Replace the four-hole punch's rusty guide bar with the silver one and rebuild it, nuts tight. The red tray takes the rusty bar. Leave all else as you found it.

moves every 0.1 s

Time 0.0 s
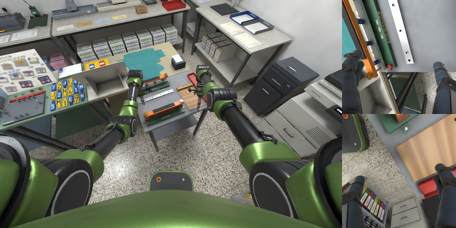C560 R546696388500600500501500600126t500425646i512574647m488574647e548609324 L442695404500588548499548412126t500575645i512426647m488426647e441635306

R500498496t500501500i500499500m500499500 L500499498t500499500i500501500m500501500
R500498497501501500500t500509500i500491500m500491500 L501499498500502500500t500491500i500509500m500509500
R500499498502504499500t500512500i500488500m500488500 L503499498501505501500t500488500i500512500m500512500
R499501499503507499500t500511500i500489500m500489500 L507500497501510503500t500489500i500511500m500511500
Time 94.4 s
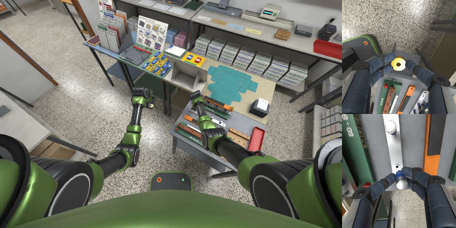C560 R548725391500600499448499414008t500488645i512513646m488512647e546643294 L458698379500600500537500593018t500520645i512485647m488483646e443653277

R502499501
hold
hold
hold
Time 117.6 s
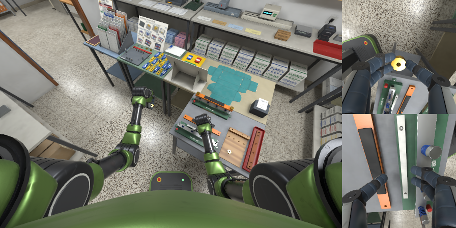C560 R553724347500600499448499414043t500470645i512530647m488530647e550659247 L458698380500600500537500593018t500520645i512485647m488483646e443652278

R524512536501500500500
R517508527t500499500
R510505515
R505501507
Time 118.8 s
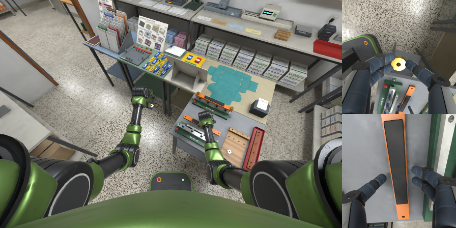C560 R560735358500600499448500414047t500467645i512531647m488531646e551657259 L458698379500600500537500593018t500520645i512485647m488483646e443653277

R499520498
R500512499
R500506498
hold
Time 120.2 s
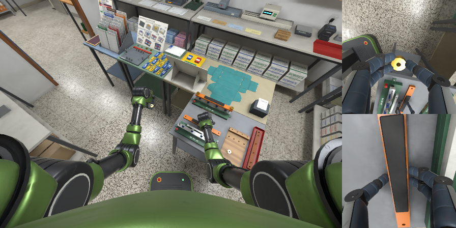C560 R560739358500600500448500414033t500474646i512524647m488524647e551657261 L458698379500600500537500593018t500520645i512485647m488483646e443652277

Rt500525490i500482494m500482494
Rt500535483i500475490m500476490
R500495500i500476490
R500487499i500475490m500475490
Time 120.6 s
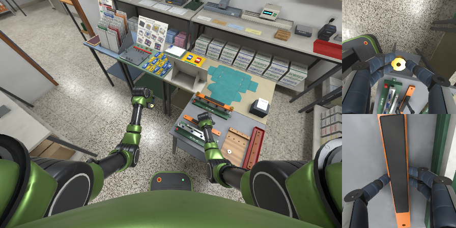C560 R560739358500600499448499414029t500476644i512523646m488523646e550657260 L458698379500600500537500593018t500520645i512485647m488483646e443652277

R500473500t500532485
R500457500
R500445499
R499438499
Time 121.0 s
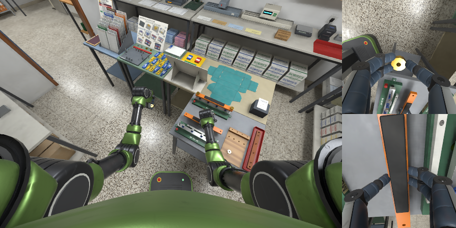C560 R560726358500600500448500414029t500476644i512523646m488523646e550658258 L458698379500600500537500593018t500520645i512485647m488483646e443653277

R496440494
R491447486
R484460474
R478474463
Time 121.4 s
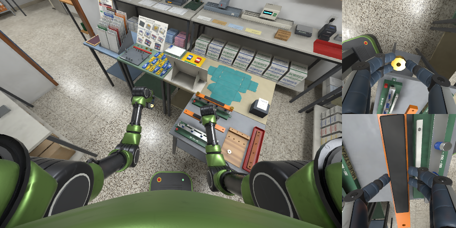C560 R557711353500600500448500414029t500476644i512523646m488523646e550658253 L458698379500600500537500593018t500520645i512485647m488483646e443652277

R472486454
R470492449
R472495453
R477496462
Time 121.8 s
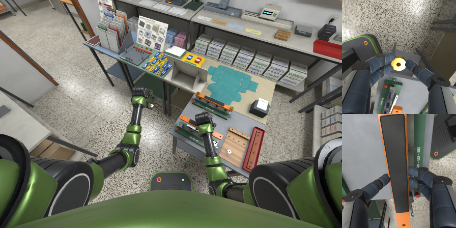C560 R548708339501600500448500414029t500476644i512523646m488523646e551659239 L458698379500600500537500593018t500520645i512485647m488483646e443653277

R485498474
R492498486
hold
hold
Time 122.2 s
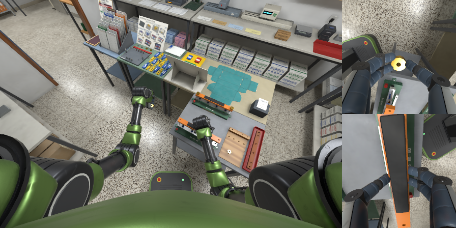C560 R545708334500600500448500414029t500476644i512523646m488523646e552659234 L458698379500600500537500593018t500520645i512485647m488483646e443652278

hold
hold
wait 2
R500499499
R500500499
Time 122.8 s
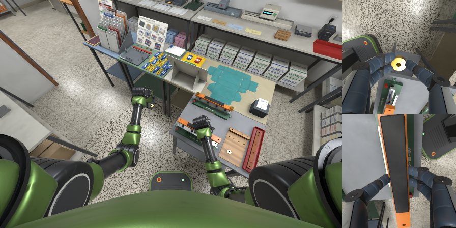C560 R545708334500600500448500414029t500476644i512523646m488523646e552659234 L458698379500600500537500593018t500520645i512485647m488483646e443652277

R500502499
R500503498
R500505498
R500505498
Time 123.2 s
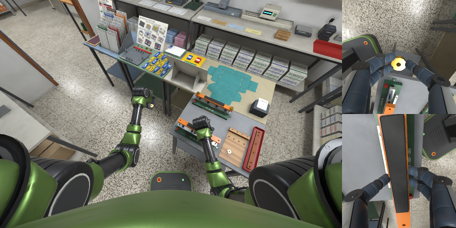C560 R545710334500600500448500414029t500476644i512523646m488523646e552659234 L458698379500600500537500593018t500520645i512485647m488483646e443652277

R499506499
R499505499t500531486i500474489m500474489
R500506499
R500506499
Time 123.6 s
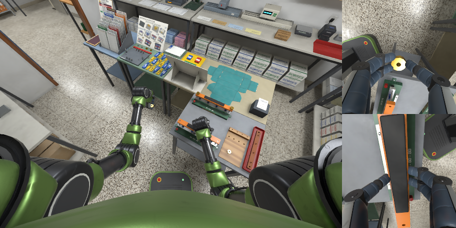C560 R545712334500600500448500414029t500476644i512523646m488522646e552659234 L458698379500600500537500593018t500520645i512485647m488483646e443652277

R500506499
R500505499
R500505499
R500506498
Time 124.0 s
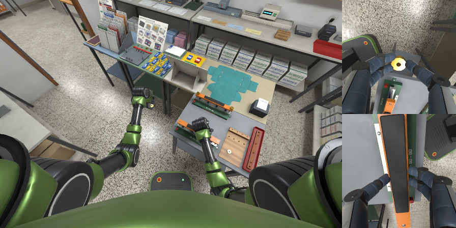C560 R545715334500600500448500414029t500476644i512523646m488522646e552659234 L458698379500600500537500593018t500520645i512485647m488483646e443652277

R500506499
R500506499
R500504499
hold
